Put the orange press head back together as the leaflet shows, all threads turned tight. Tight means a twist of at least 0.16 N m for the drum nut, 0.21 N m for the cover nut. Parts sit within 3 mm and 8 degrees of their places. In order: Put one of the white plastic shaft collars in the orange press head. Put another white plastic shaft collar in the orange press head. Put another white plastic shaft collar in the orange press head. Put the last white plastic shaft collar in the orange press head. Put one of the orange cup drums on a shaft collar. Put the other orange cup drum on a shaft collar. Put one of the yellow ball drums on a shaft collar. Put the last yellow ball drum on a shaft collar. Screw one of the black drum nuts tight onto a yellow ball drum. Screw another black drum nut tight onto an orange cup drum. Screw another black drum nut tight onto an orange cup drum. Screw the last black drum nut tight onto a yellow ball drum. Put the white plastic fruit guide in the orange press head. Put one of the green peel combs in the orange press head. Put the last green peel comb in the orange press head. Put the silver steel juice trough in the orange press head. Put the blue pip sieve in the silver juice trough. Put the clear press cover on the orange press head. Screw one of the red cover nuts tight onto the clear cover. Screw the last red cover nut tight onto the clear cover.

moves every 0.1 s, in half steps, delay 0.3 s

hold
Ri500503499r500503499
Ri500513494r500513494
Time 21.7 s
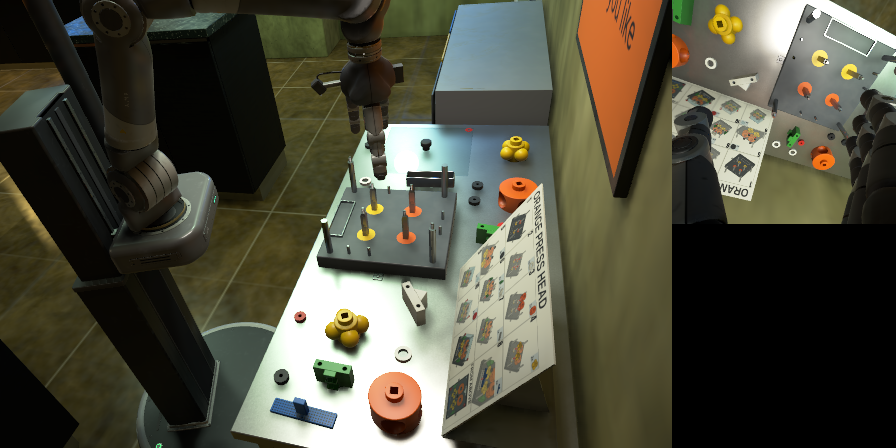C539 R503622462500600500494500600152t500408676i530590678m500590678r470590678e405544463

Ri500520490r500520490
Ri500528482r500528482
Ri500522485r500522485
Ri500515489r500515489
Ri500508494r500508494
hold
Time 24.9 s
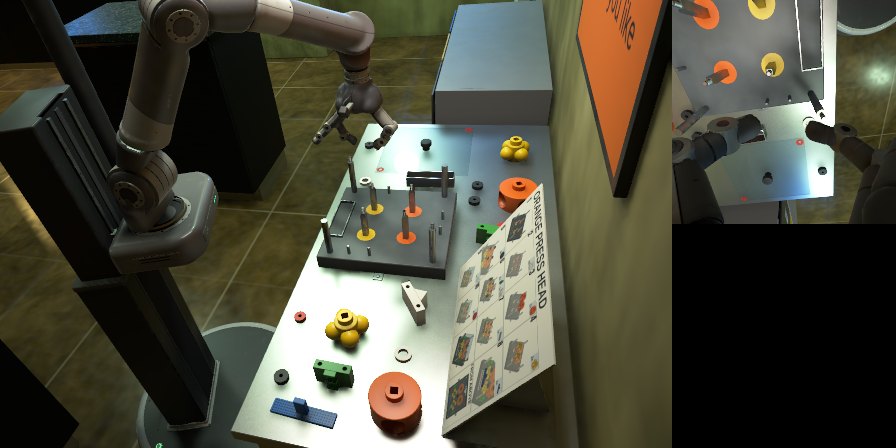C539 R498660527500600499408500540038t500465664i530623658m500527658r470623658e426553474

R496542556502474501500i500504497r500504497
R497546554500474500500t500500499
R495548553501474498500t500500499i500503497r500503497
R494550548501476498500
R496554545501478498500
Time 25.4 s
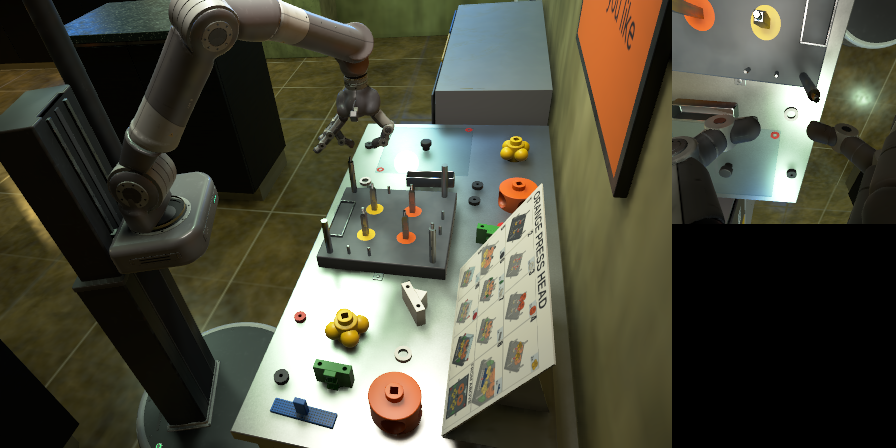C539 R496672544499600500401499514047t500464659i530623659m500533660r470623659e436561480

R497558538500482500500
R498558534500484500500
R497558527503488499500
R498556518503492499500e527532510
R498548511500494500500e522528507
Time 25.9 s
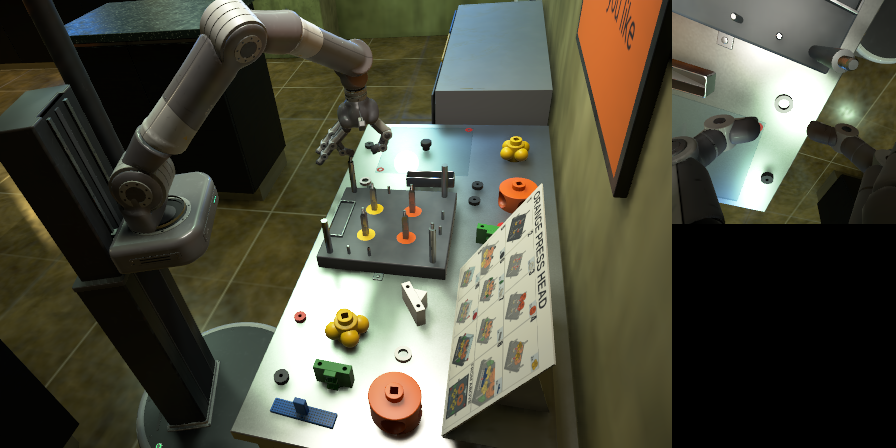C539 R495687556500600499400500493046t500464658i530625657m500533660r470625657e445571488

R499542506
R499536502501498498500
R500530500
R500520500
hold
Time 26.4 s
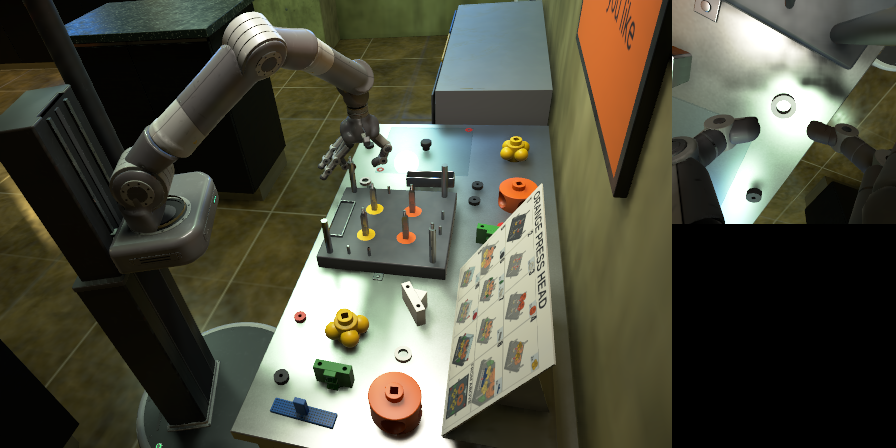C539 R495701560500600500401500487047t500464658i530625657m500533660r470625657e451578491

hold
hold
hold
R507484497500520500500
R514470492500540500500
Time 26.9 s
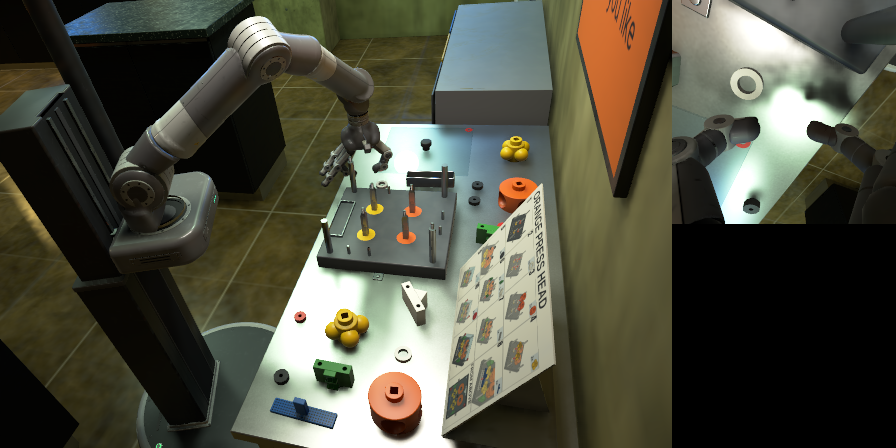C539 R495705560500600500401500486047t500464658i530625657m500533660r470625657e452580491

R518470490500554500500
R522480488500564500500
R524484489500568500500
R523488486499568502500
R525492487500568500500
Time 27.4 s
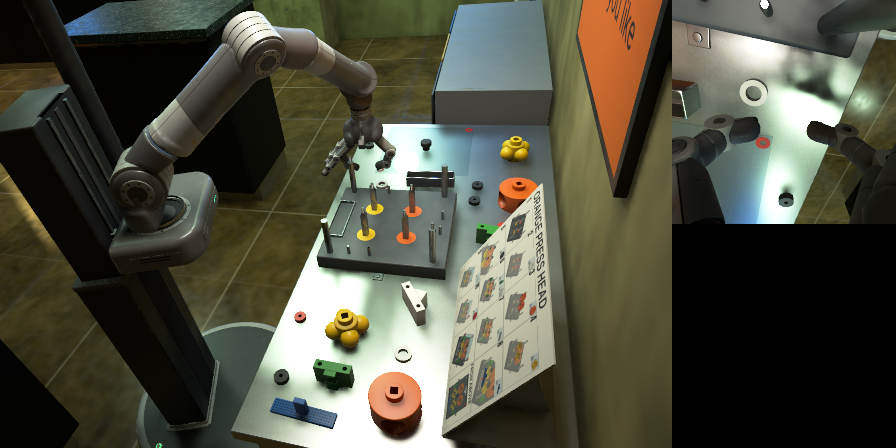C539 R499699558500600500403500526047t500464658i530625657m500533660r470625657e449576492

R524498489500568500500
R524508489500566500500
R521522489500560500500
R513534494500538500500
R505536496500516500500
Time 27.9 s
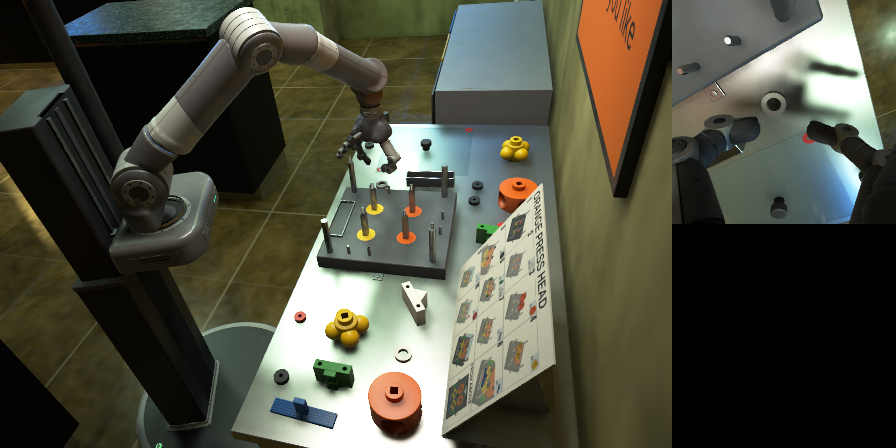C539 R505698555500600500440500580047t500464658i530625657m500533660r470625657e448576494

R502522497
hold
hold
R497510501498500499500
R496520500
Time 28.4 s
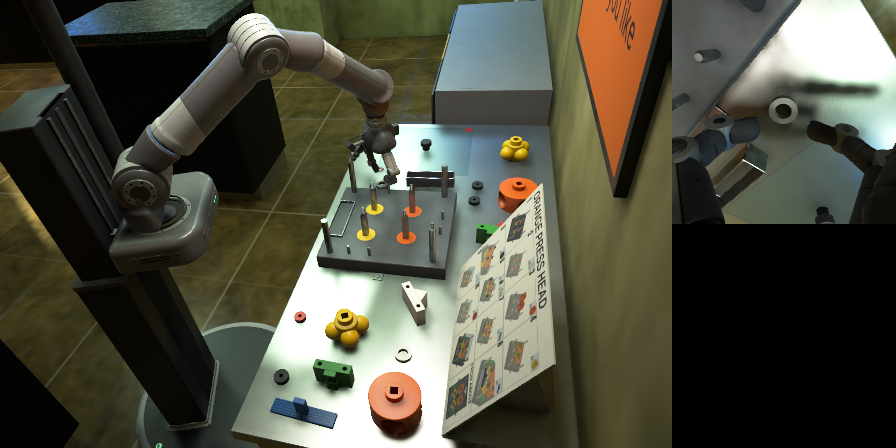C539 R507705554500600500456500590047t500464658i530625657m500533660r470625657e450579496

R496528500
R498526499
R499522497
R500516500
hold
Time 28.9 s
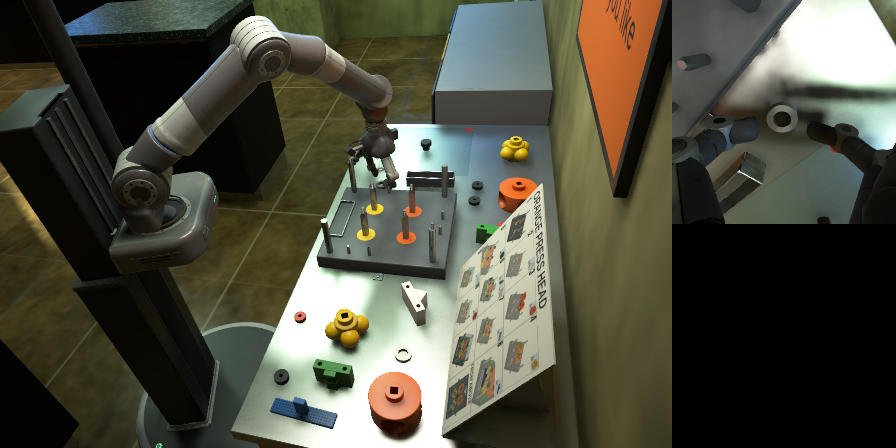C539 R507710554500600499456501590047t500464658i530625657m500533660r470625657e451582497

R500500500
hold
hold
R500504500
R500506500
hold
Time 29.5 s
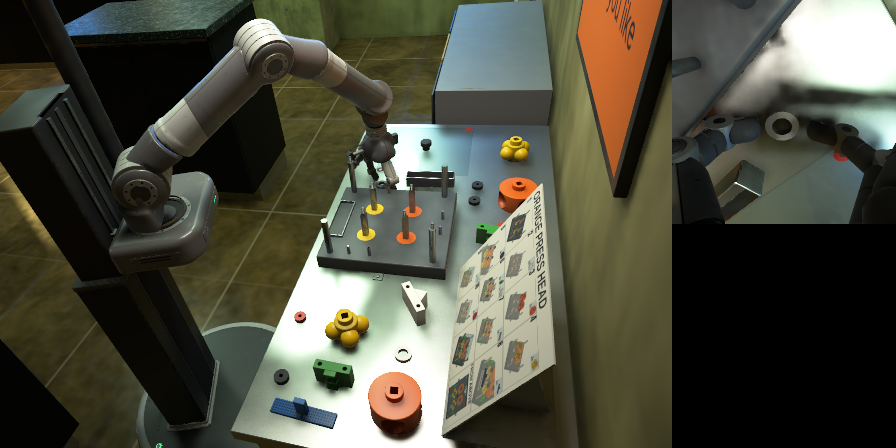C539 R507712554500600499456501590047t500464658i530625657m500533660r470625657e452583498

hold
hold
R500504500
R500506500
hold
Rm500501501
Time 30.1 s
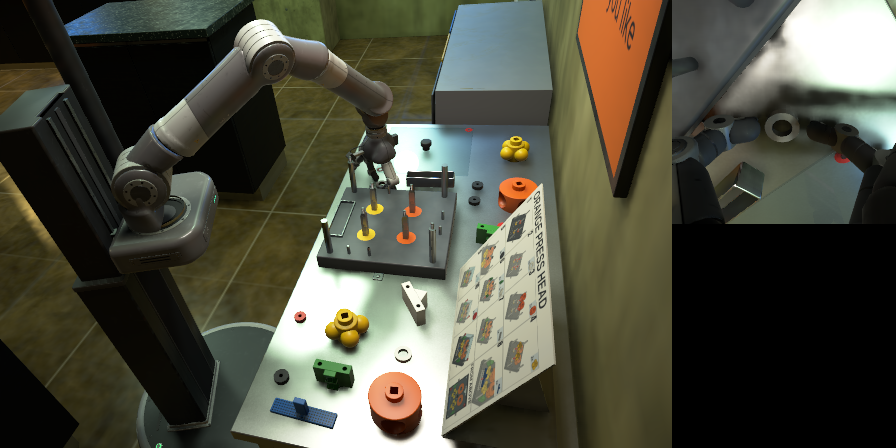C539 R507713554500600499456501590047t500464658i530625657m500533660r470625657e452583498

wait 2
Rt500504500m500496501
hold
R501504498m500496501
Rt500506500m500496501
Rm500496501
Rm500496500
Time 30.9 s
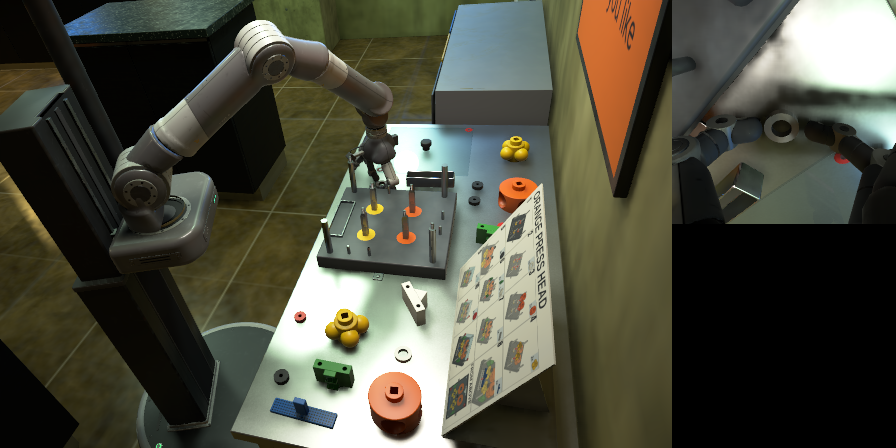C539 R507713554500600500456500590040t500467658i530625657m500530659r470625657e453583498

Rt500503500m500496500
Rt500498500m500500501
Rt500500499i500498502m500498500r500498502
Ri500493506m500497499r500493506
R498504499t500502499m500496499
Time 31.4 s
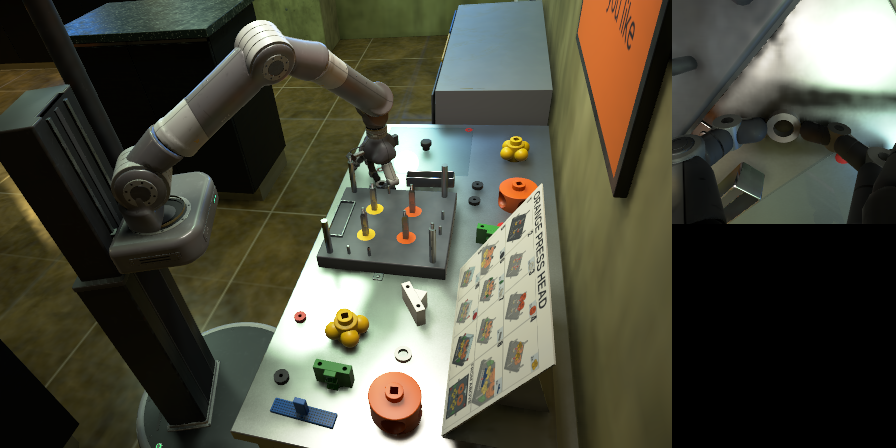C539 R507713554500600500456500590032t500471658i530625657m500526659r470625657e453583498

Ri500492506r500492506
Ri500492506r500492506
Rt500503500i500492506r500492506
Ri500492506r500492506
R502504497498500499500
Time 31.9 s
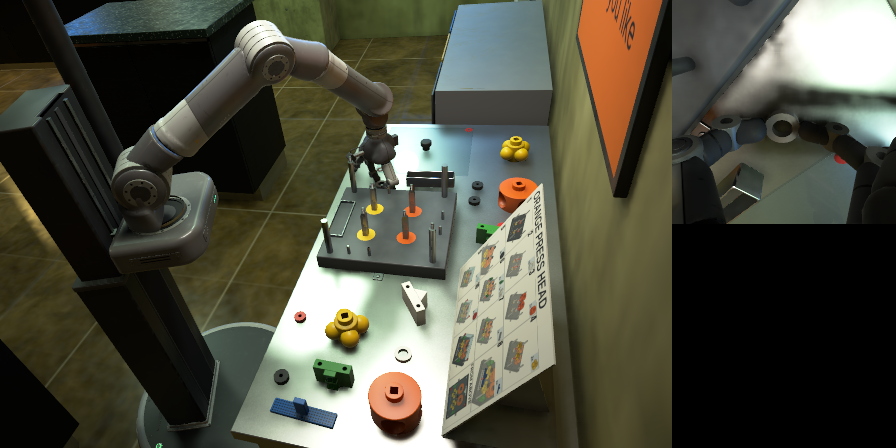C539 R507713554500600500456500590031t500470657i530619662m500525659r470619662e453583497

Ri500492506m500497499r500492506
R500506496
R499500497i500492505r500492505
R500490496
R500484496
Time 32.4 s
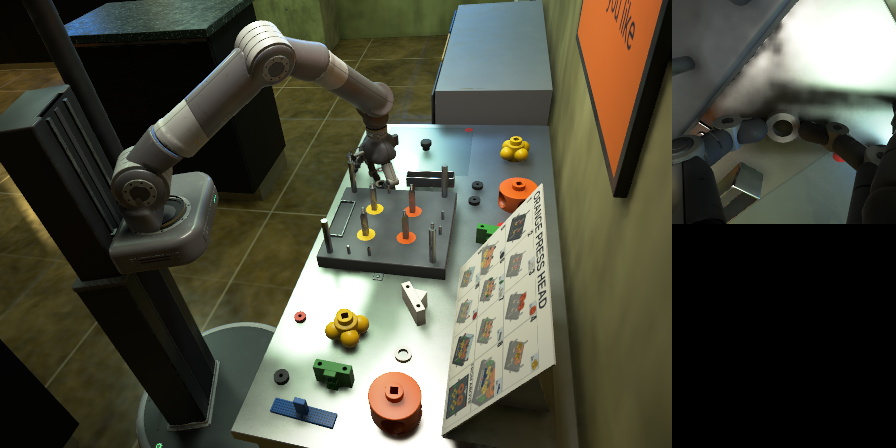C539 R507713554499600502456498590030t500471658i530616664m500525659r470616664e453583497

R501482498i500494504m500496499r500494504
R499480502
R500480500498500499500
R500486500
R500494500
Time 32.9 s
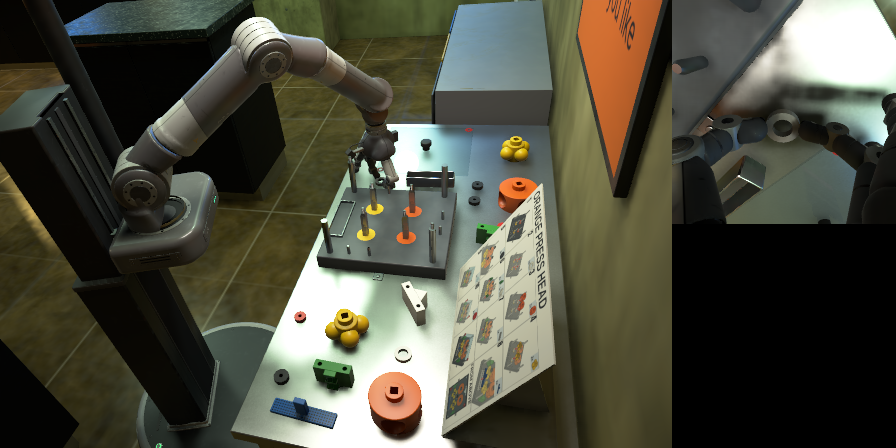C539 R507709554500600500456500590030t500471658i530606670m500525659r470606670e451581497

hold
hold
R500482500
R501462498
R499444494500504500500
R497430486500508500500
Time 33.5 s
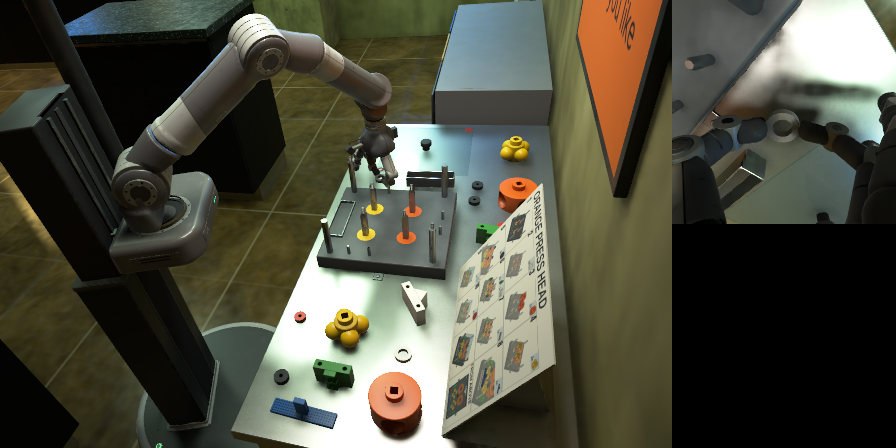C539 R507707554500600500456500590030t500471658i530605671m500524660r470605671e450579496

R495420471500514500500
R492416453499524502500
R490428433499536502500
R488446414499544502500
R487464404499550502500
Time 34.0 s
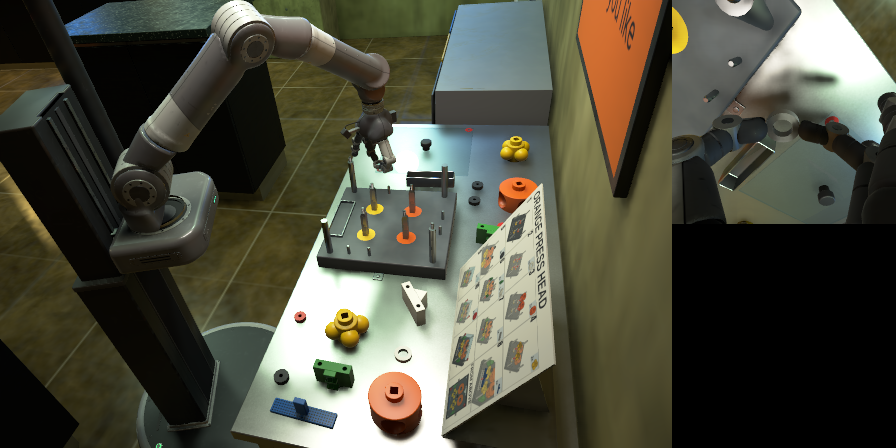C539 R506688549501600500464500593030t500471658i530605671m500524660r470605671e441567491

R487476404499550502500
R487488412499546502500
R488496424499540502500
R492508445500528500500
R495518466500518500500
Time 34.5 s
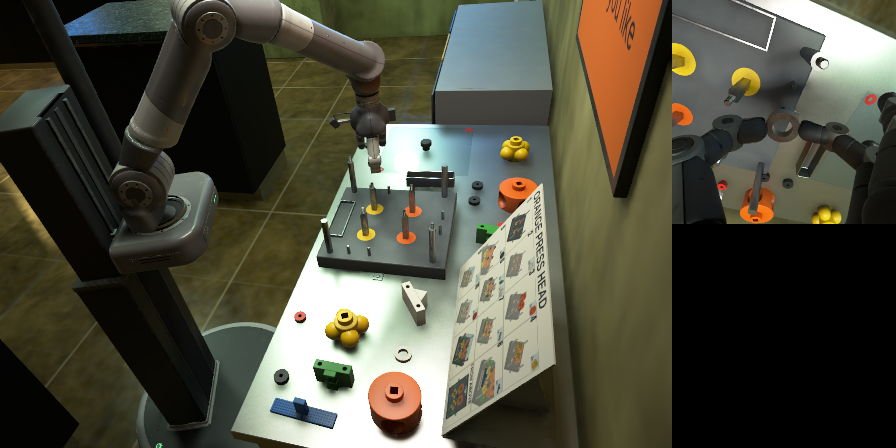C539 R502676525500600500508500600030t500471658i530605671m500524660r470605671e429555481

R499516483
R500506496497502501500
hold
R499498502
hold
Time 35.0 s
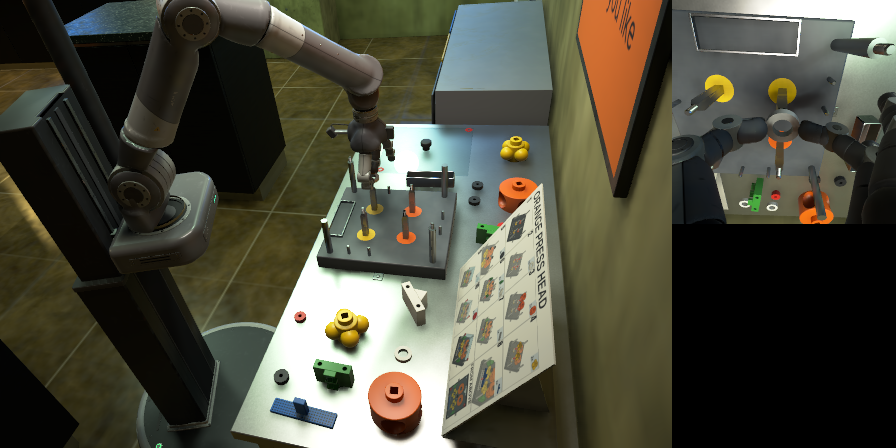C539 R501679514500600500527500596030t500471658i530605671m500524660r470605671e427554479

hold
R498506499
R496512500
R497518498
R500524500
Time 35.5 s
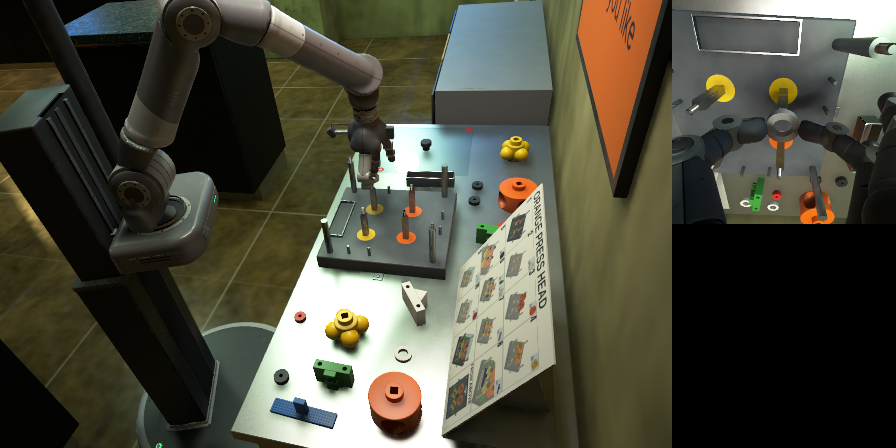C539 R500679514500600499527501596030t500471658i530605671m500524660r470605671e427554479

R500526500
R500526500
R500528500
R500532500
R501540498e523518493
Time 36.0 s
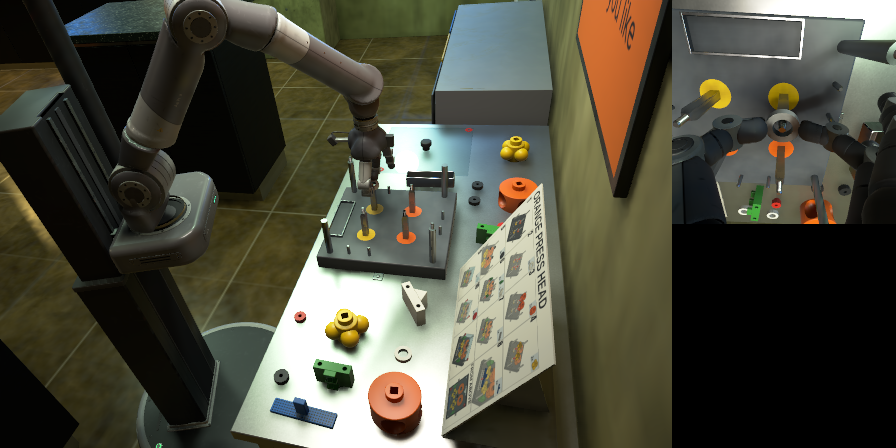C539 R500686514500600499527501596030t500471658i530605671m500524660r470605671e430556479

R498548499503500499500e526520493
R501548498506500499500
R500540500507500497500
R498532499509500496500
R498524499509500496500t500503499m500497499
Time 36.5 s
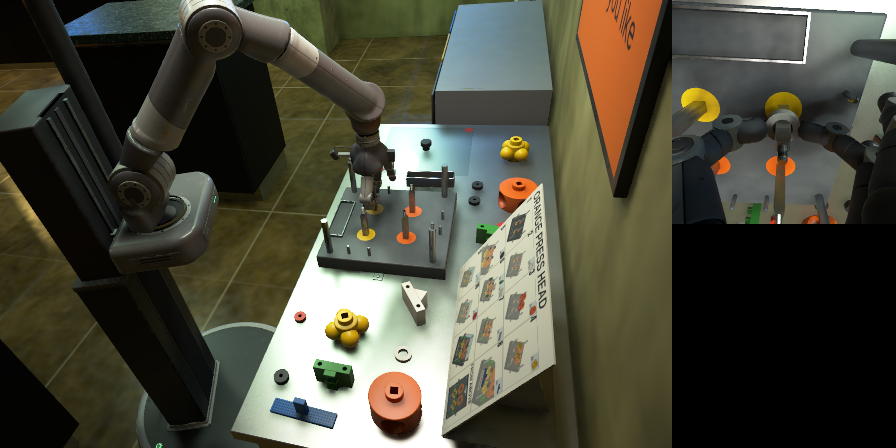C539 R500697514500600501527500596030t500471658i530605671m500524660r470605671e436561478

R499512497
Rt500502500
hold
hold
Rt500501500m500498499
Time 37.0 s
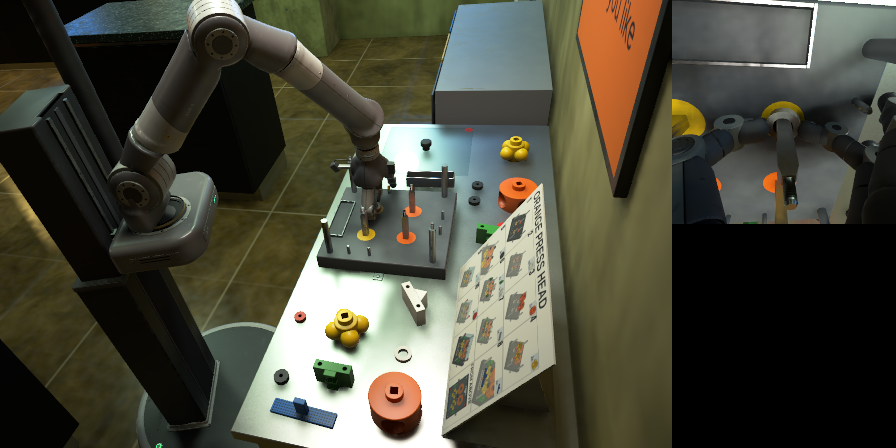C539 R500702514502600506527494596028t500473657i530605671m500524659r470605671e438563476

Rt500500499m500499500
Rt500498500m500501500
Rt500497500m500503500
R500500500t500495501m500504500
R500494500t500491503i500506497m500508500r500506497
R500476500t500493501i500512492r500512492
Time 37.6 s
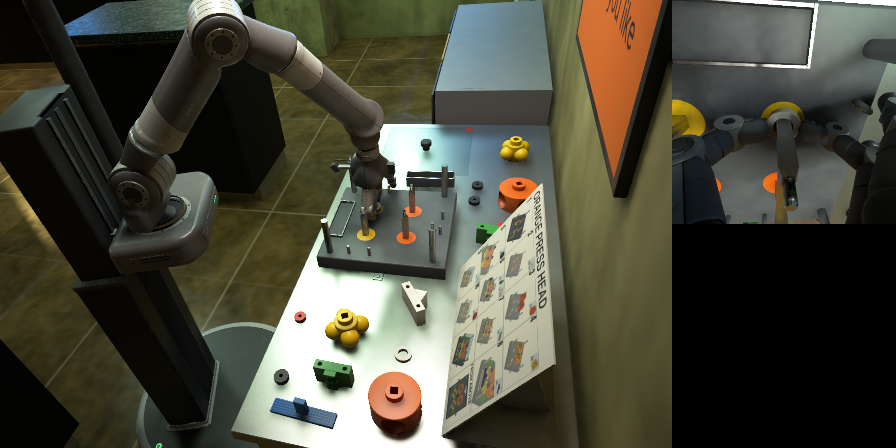C539 R500703514502600506527494596030t500472656i530605671m500525660r470605671e438563476

R500456500i500513490r500513490
R500434496i500511491r500511491
R501420491500498500500i500511491r500511491
R501410479500496500500
R502408463499496502500i500507494r500505496
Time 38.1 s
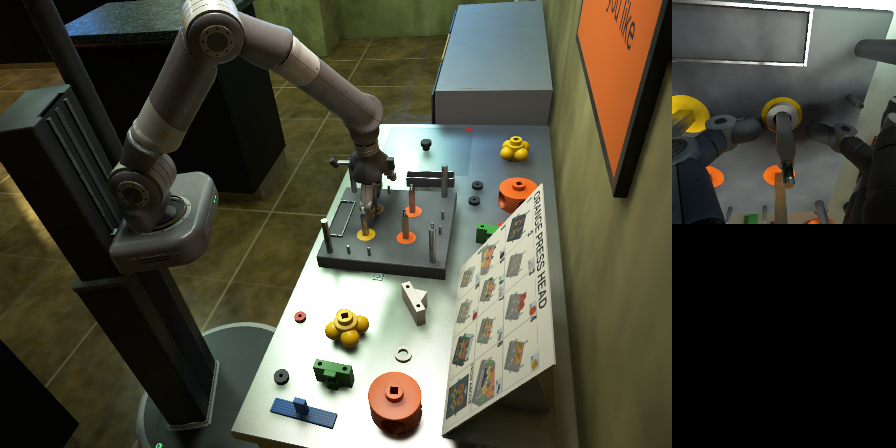C539 R500696513502600506527494596046t500464657i530614666m500533660r470614666e433558475

R504420441499492502500i500503497r500503497
R505438421499490502500
R507466405499488502500
R508490397498486503500
R508510397498486503500
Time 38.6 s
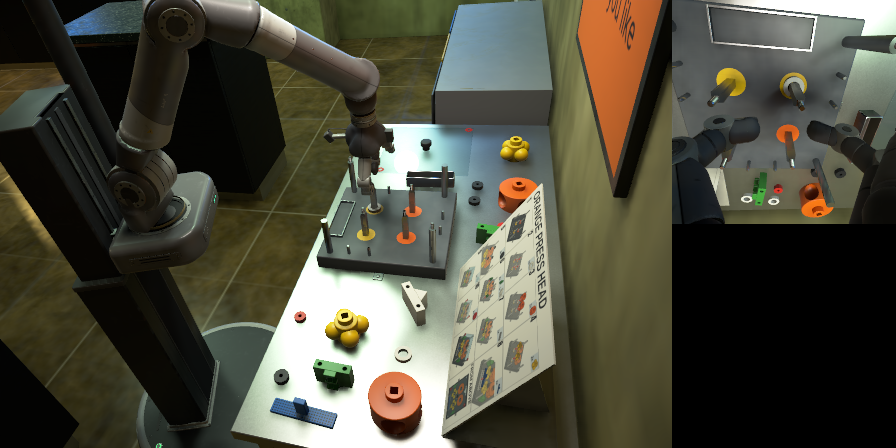C539 R501672503503600505522494597047t500464657i530624658m500534660r470623658e419550469

R508522397497488501500
R507528398497488501500
R506530400497486501500
R506532400498486499500
R506532400498488499500
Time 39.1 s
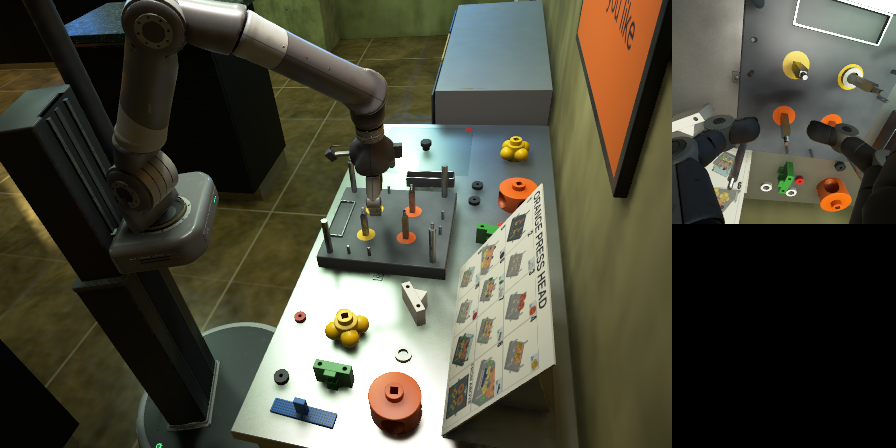C539 R502672474501600504509496599047t500464657i530625657m500534660r470625657e420551459

R507532398497488501500
R509532399497488501500
R508532401497488498500
R506532400497488498500
R506532400498486499500
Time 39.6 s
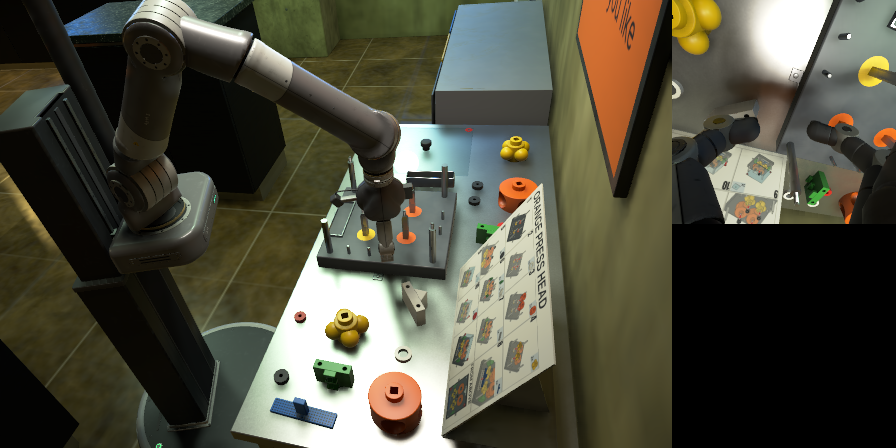C539 R504681446499600503496497600047t500464657i530625657m500534660r470625657e424557447

R507536403498486499500
R507540405498488499500
R506544412496490500500
R504546425497490498500
R504546441498492499500
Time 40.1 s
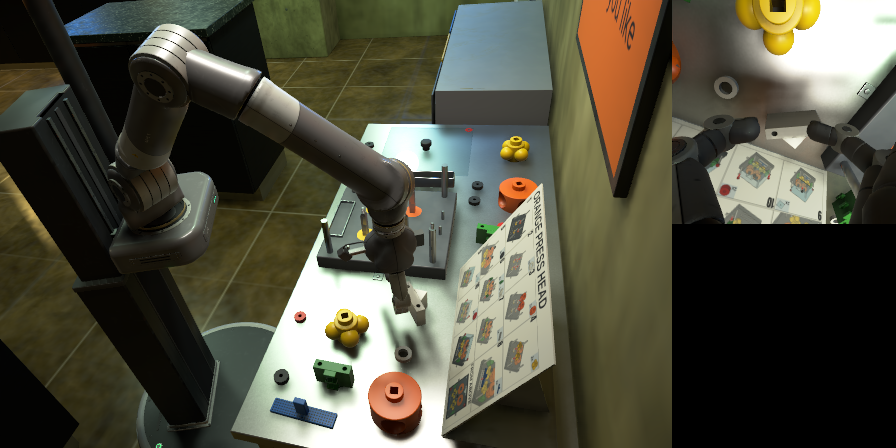C539 R506691418500600502483498599047t500464657i530625657m500534660r470625657e428566434

R502544463498496499500
R500538481498498499500
R501522494
hold
hold
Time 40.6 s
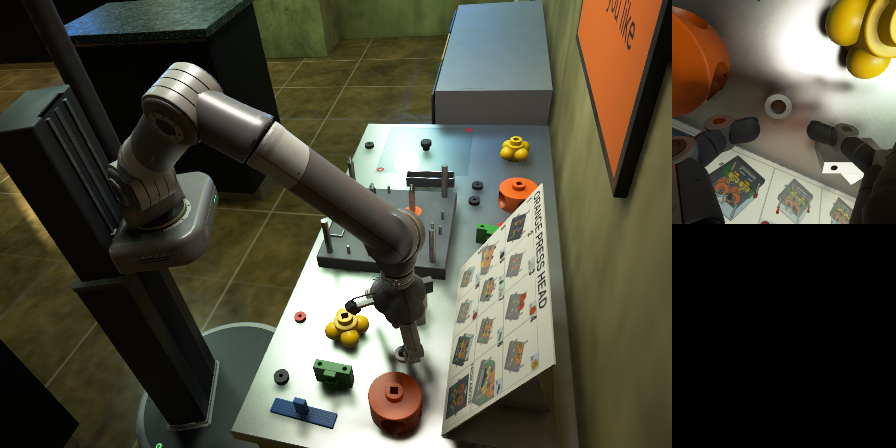C539 R507704402500600501476499597047t500464657i530625657m500534660r470625657e432576425

hold
hold
R497510501
R497522501
R498530499
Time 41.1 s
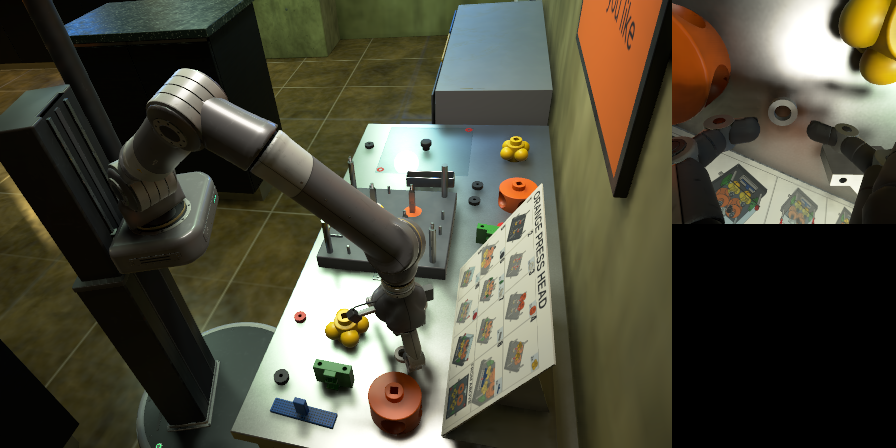C539 R507706401500600500476500597047t500464657i530625657m500534660r470625657e432576425

R498530499
R498522499
R500516500
R500508500
Rm500501501
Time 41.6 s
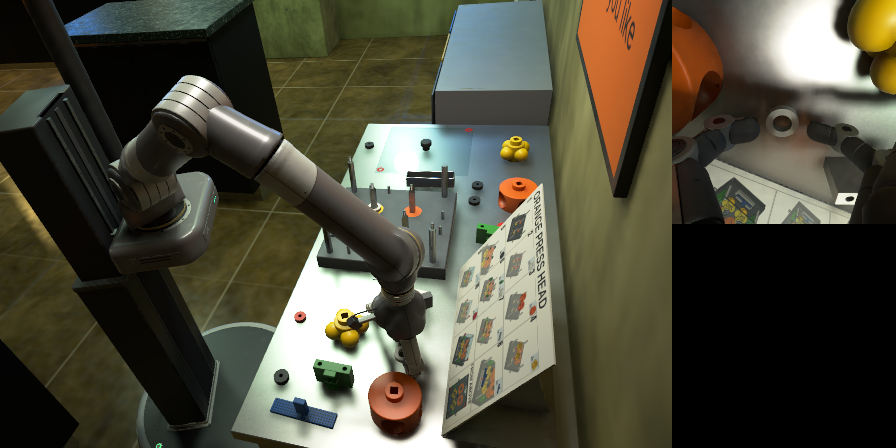C539 R506712401500600500476500597047t500464657i530625657m500534660r470625657e434580424

Rt500500501
hold
Rt500503501m500497501
Rt500504501m500496501
hold
Rt500506500m500496500
Rm500495500
Rt500505500
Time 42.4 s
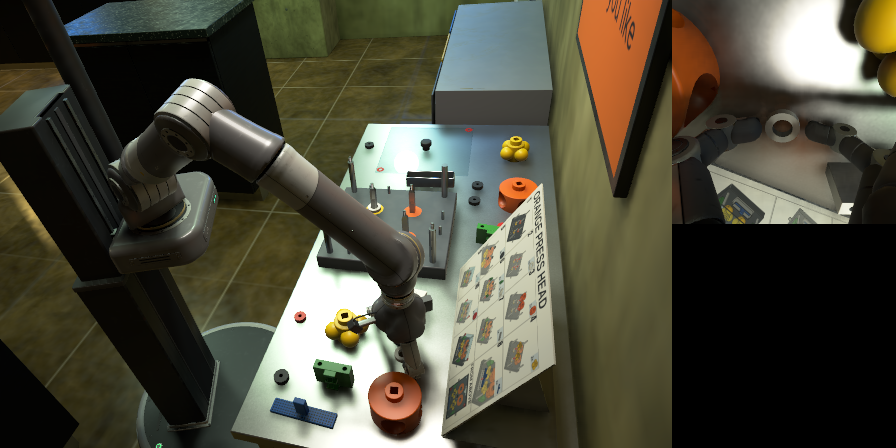C539 R507713401500600500476500597041t500467658i530625657m500530660r470625657e434580424

Rm500496500
Rt500503500m500496500
Rt500498500m500500501
Rt500499499i500498502m500498499r500498502
Rt500500499i500493506m500497499r500493506
Rt500502499m500497499
Ri500492506r500492506
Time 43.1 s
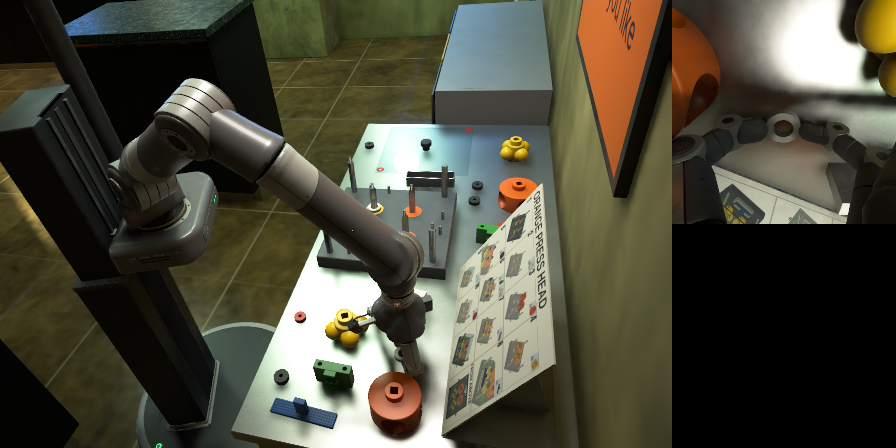C539 R507713401500600500476500597031t500471658i530625657m500525660r470625657e434580424

Rt500503500i500492506m500497500r500492506
Ri500492506r500492506
Ri500492506r500492506
Ri500492506m500496499r500492506
Ri500492506r500492506
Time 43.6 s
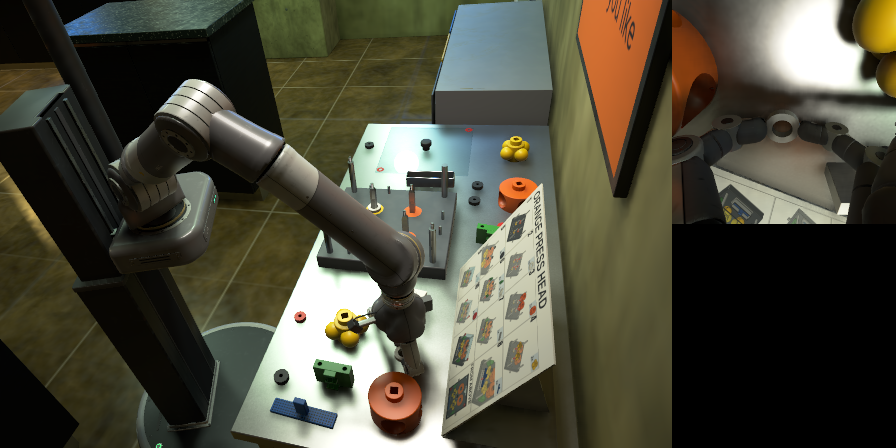C539 R506713401500600501476499597030t500471657i530618662m500524660r470618662e434580423

hold
R499496497
R499486497
R501482498
R502480501
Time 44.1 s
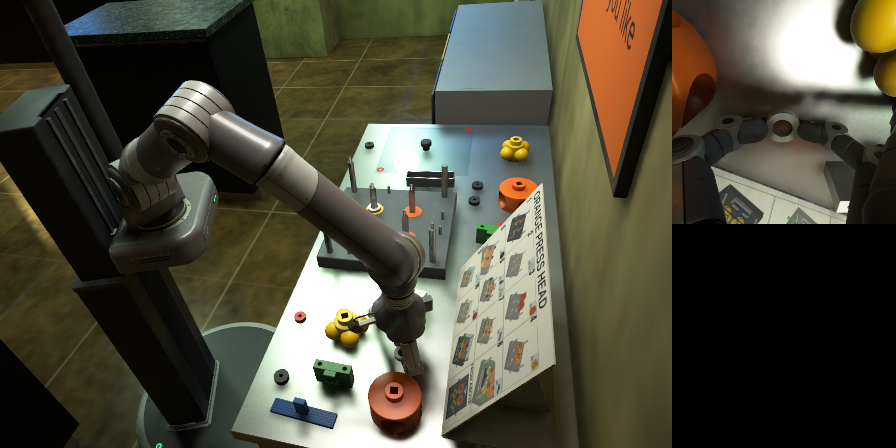C539 R506712401500600502476498597029t500472658i530614666m500524660r470614666e434580423

R500480500
R500482500
R500490500
hold
R500500500
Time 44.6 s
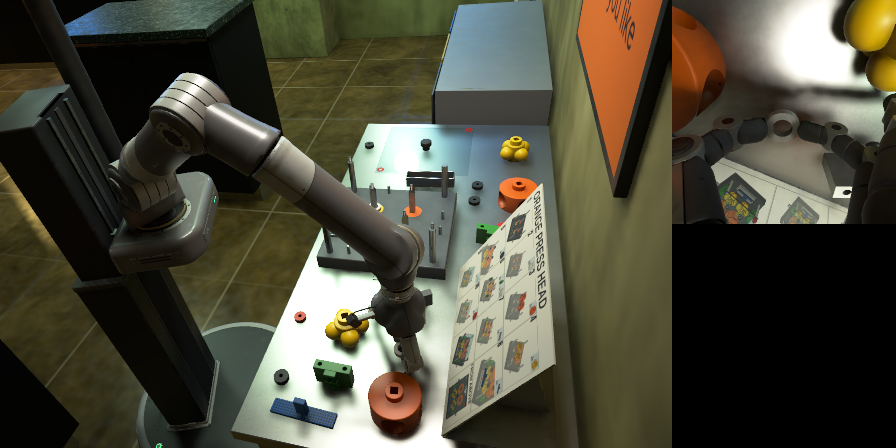C539 R506708401500600500476500597029t500472658i530609669m500524660r470609669e432577425

hold
R500496500
R500482500
R496466500500502500500
R483448497500506500500
R468436494500512500500
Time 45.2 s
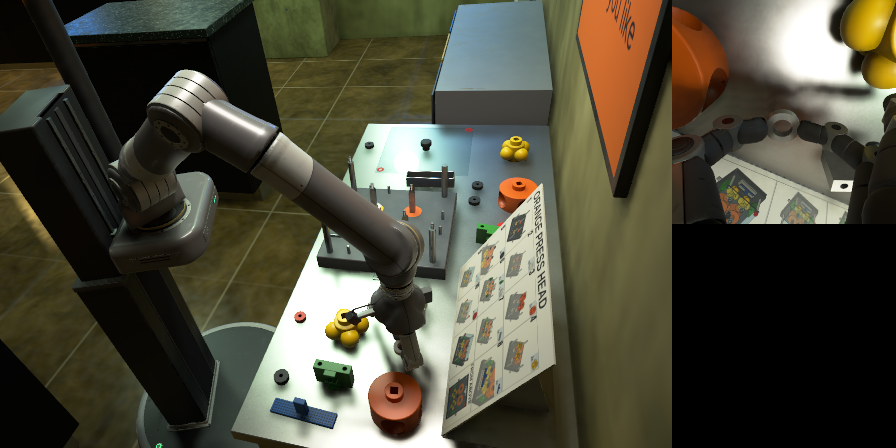C539 R506706401500600500476500597029t500472658i530609669m500524660r470609669e432576425

R445434489500518500500
R423440483502524501500
R410450482502530501500
R404460480501534503500
R401468481501534503500
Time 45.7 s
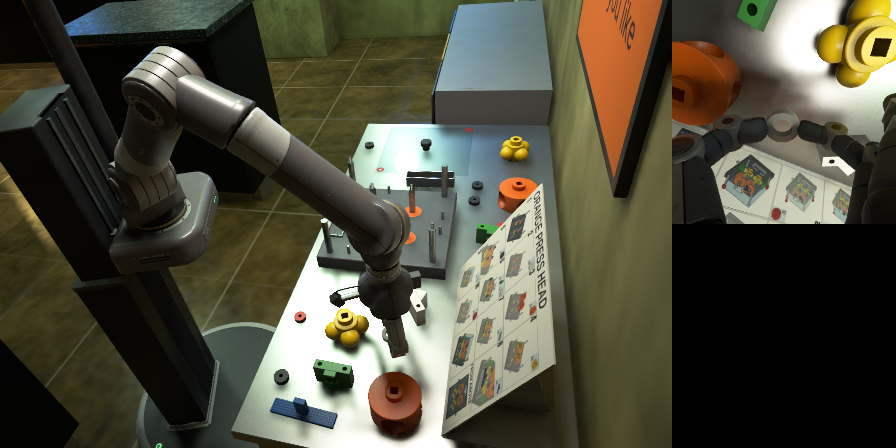C539 R497691399501600500487500599029t500472658i530609669m500524660r470609669e420563430

R398474479502534501500
R396478477502534501500
R398480479499534502500
R400480480499534502500
R400480480502534501500
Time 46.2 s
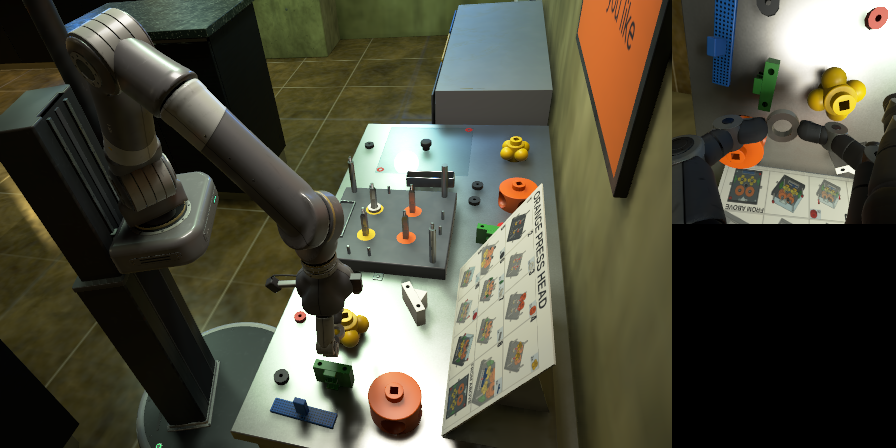C539 R470681394501600500519500598029t500472658i530609669m500524660r470609669e402551437

R398480479502534501500
R397482480501534503500
R397480480501534503500
R398480479502534501500
R398480479500534500500
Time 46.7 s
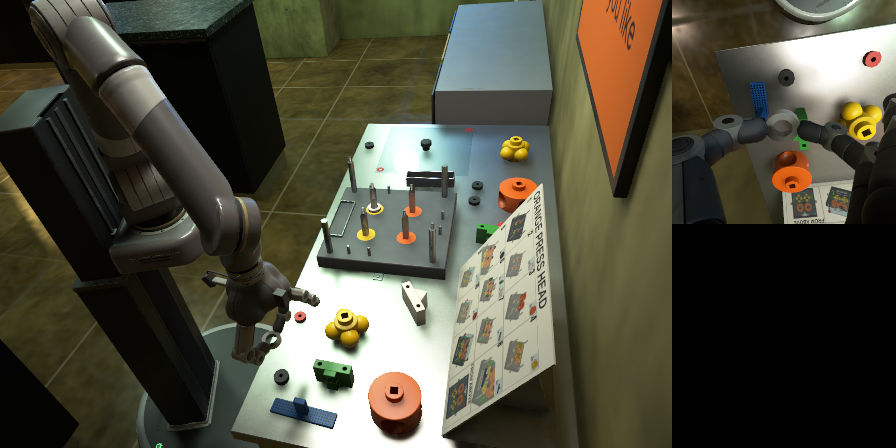C539 R441676388501600500550500586029t500472658i530609669m500524660r470609669e389544447

R400480480499534502500
R401480481501534503500
R404482480501534503500
R413484481501530503500
R426486487502524501500
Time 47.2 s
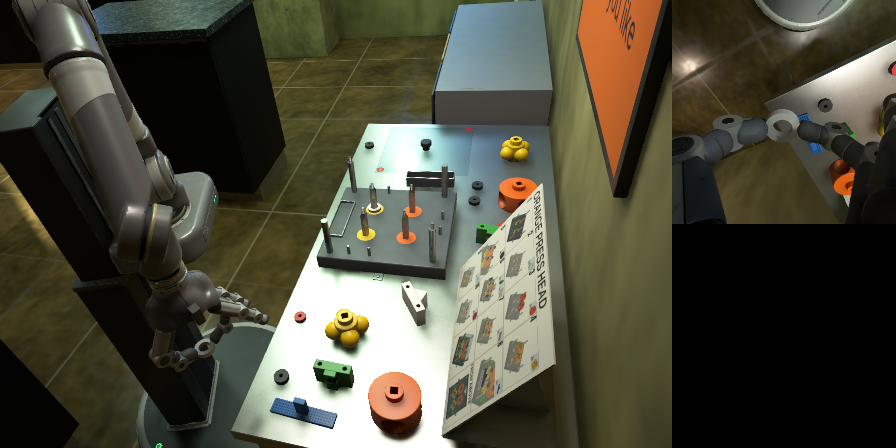C539 R412670383501600500576499565029t500472658i530609669m500524660r470609669e380540455

R442488487500520500500i500499500m500495498
R457492490499516502500
R477496495
R494498499i500497501m500496498
R500500500
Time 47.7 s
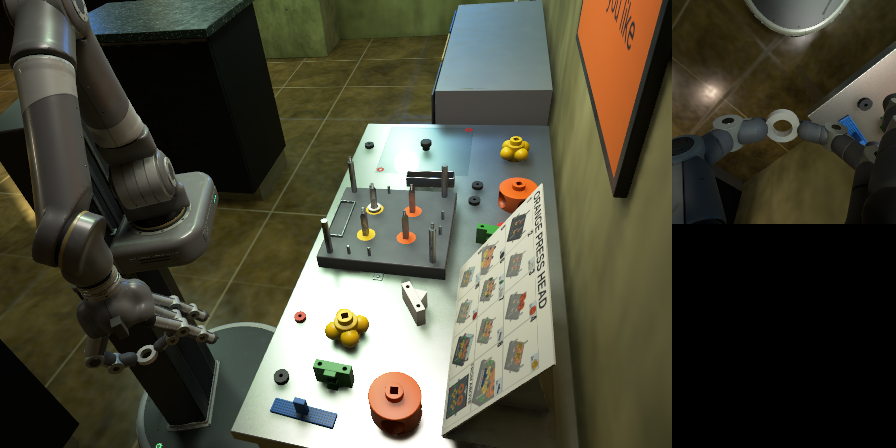C539 R391666378501600500590499544029t500471658i530608669m500523660r470609669e377540458

hold
hold
B500500506
B500500515
B500500526
R502500501 B500500537
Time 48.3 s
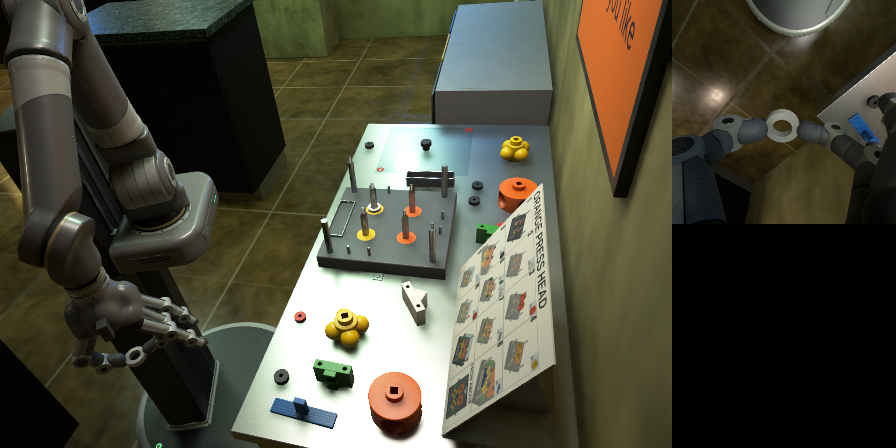C539 R389666378500600500590500543029t500471658i530605671m500523660r470609669e377540458

B500500546
B500500554
B500500561
B500500568
R502500501 B500500572
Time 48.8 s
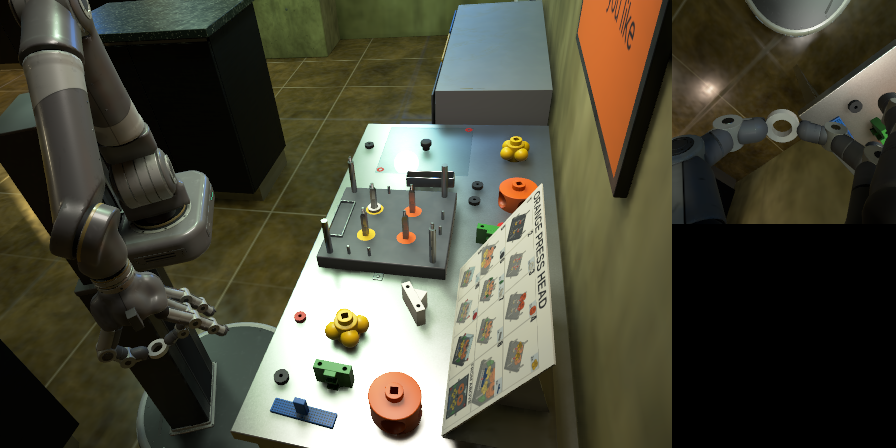C539 R402666383500600500584500554029t500471658i530605671m500523660r470609669e379540461

B500500575
B500500577
B500500577
B500500576
B500500573
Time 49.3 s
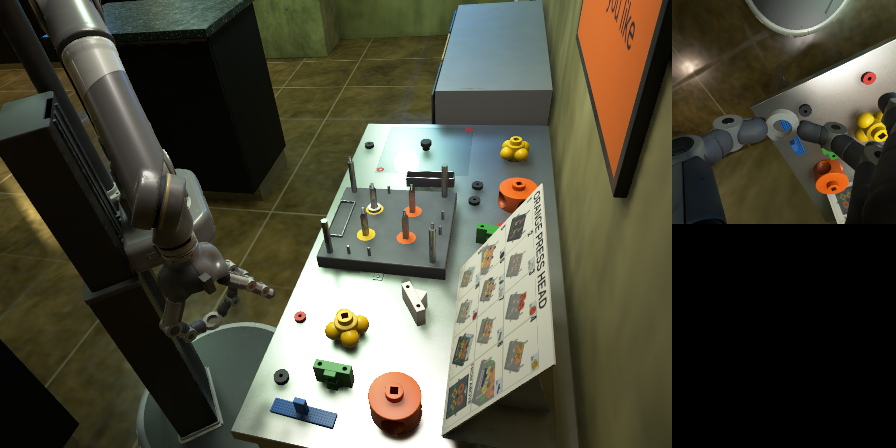C539 R426666398500600500566500575029t500471658i530605671m500523660r470609669e382540467

B500500568
B500500562
B500500556
B500500548
B500500538
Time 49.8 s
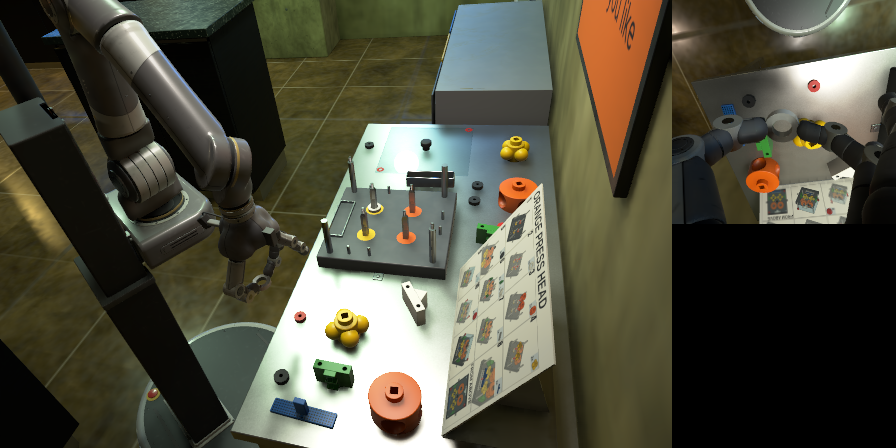C539 R444666420500600500543500590029t500471658i530605671m500523660r470609669e383540474

R498498499 B500500528
B500500518
R499500497 B500500508
B506500501
B516500499
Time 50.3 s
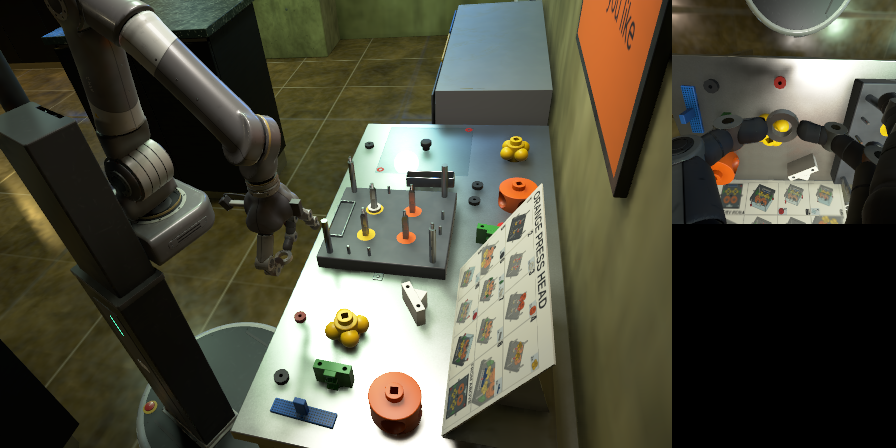C539 R451666434500600500528500596029t500471658i530605671m500523660r470609669e383540477

B529500499
B540500500
B549500500
B556500500
B560500500
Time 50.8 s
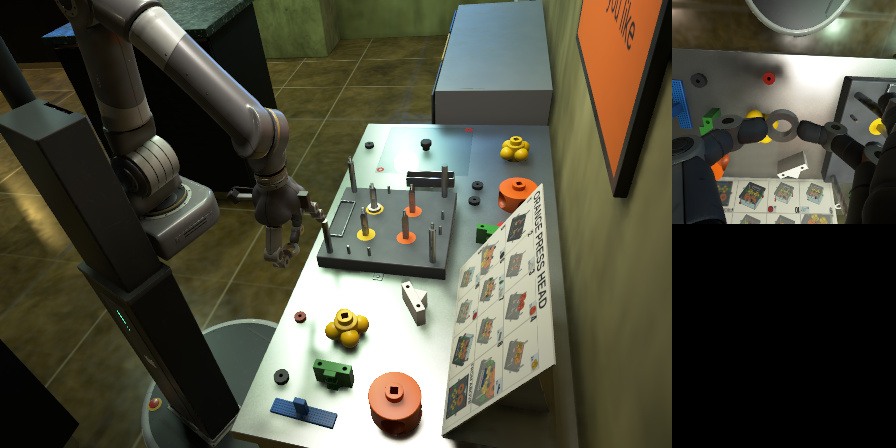C539 R457666441500600500528500596029t500471658i530605671m500523660r470609669e390540487

B562500500
B561500500
B558500500
B552500500
B544500500
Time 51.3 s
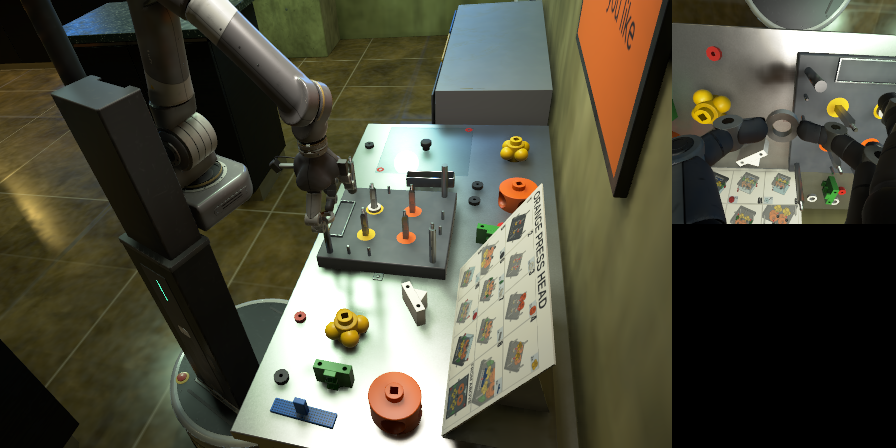C539 R477666467500600500528500596029t500471658i530605671m500523660r470609669e411540513

B534500500
B522500500
B510500500
hold
hold
